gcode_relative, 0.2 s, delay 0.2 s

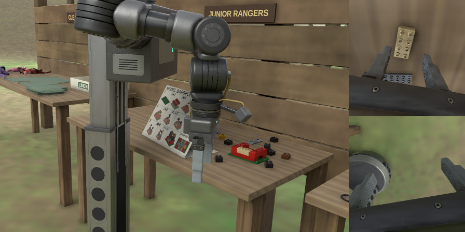R 397 -595 253, 0 0 -100, 0 -100 0, 110. L 189 637 71, 0 0 -100, 73 69 0, 52. Base. Camera 516 -1319 541, -25 94 -23, 97 26 3

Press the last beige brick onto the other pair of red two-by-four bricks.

T2 G91 G1 X-3.0 Y-2.8 Z-26.3 A-0.1 B0.2 C0.3 S44.7
